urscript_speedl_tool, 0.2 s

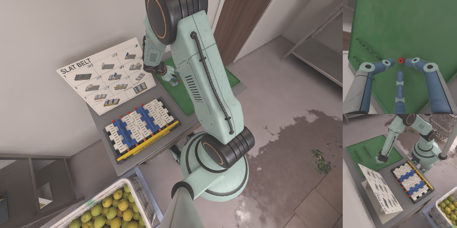R 35 631 519, 55 79 27, -71 61 -35, 28, tips 0 -22 146, 18 11 146, -19 11 147. Base. Head -34 68. Camera 1481, 0 92 38, 100 0 0

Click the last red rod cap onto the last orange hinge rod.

speedl(in_tool([0.007, 0.006, -0.006, 0.85, 0.00, 0.00]), a=5)
rq_move(205)
set_thumb([0.000, 0.000, 0.000])
set_index([0.000, 0.000, 0.000])
set_middle([0.000, 0.000, 0.000])
set_base([0.000, 0.000, 0.00])
set_head([0.00, 0.00])
